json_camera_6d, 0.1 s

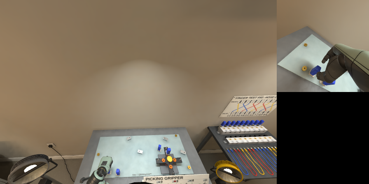R -250 595 780, 0 80 59, 2 -59 80, 23, tips 20 27 149, 20 86 150, 8 52 89, -13 48 80. Base. Camera 1070, 0 -80 -60
{"arm": {"position": [-0.250, 0.595, 0.780], "rotation": [-1.000, -0.009, 0.013, 0.016, -0.594, 0.804], "gripper": 0.023, "thumb": [0.020, 0.027, 0.149], "index": [0.020, 0.086, 0.150], "middle": [0.008, 0.052, 0.089], "ring": [-0.013, 0.048, 0.080]}, "base": [0.000, 0.000, 0.000]}

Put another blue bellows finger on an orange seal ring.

{"arm": {"position": [-0.251, 0.599, 0.783], "rotation": [-1.000, -0.010, 0.013, 0.016, -0.594, 0.804], "gripper": 0.023, "thumb": [0.019, 0.027, 0.149], "index": [0.020, 0.086, 0.150], "middle": [0.008, 0.052, 0.089], "ring": [-0.013, 0.048, 0.080]}, "base": [0.000, 0.000, 0.000]}
